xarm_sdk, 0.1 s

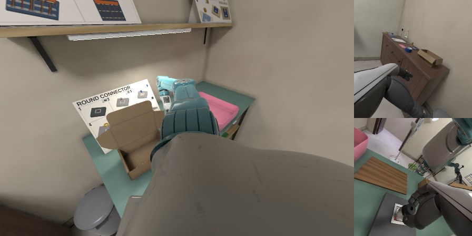R 184 -679 82, 0 0 -100, -28 96 0, 32, tips 15 23 124, 24 71 125, 6 71 125. L 416 194 145, 38 -77 -52, -86 -50 11, 96, tips 15 12 123, 21 -106 124, 4 -106 125. Base. Head -86 39. Camera 86 -85 564, 6 -77 -63, -100 -8 0
right.set_servo_cartesian([183.8, -678.9, 82.0, -179.8, 0.1, -163.6])
right.set_gripper_position(286)
right.move_thumb(14.9, 23.3, 124.3)
right.move_index(23.7, 70.7, 125.3)
right.move_middle(6.4, 70.6, 125.1)
left.set_servo_cartesian([415.5, 193.6, 145.4, 168.1, -57.7, -49.8])
left.set_gripper_position(850)
left.move_thumb(15.1, 11.9, 123.1)
left.move_index(21.2, -105.6, 124.3)
left.move_middle(4.1, -106.1, 125.3)
base.move(0.0, 0.0, 0.0)
head.move(-85.6, 39.4)

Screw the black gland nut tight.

right.set_servo_cartesian([184.8, -678.7, 81.8, -179.8, 0.1, -138.1])
right.set_gripper_position(291)
right.move_thumb(15.1, 23.1, 124.3)
right.move_index(23.7, 71.3, 125.3)
right.move_middle(6.4, 70.5, 125.1)
left.set_servo_cartesian([415.3, 193.8, 145.4, 168.0, -57.7, -49.8])
base.move(-0.1, 0.0, 0.0)
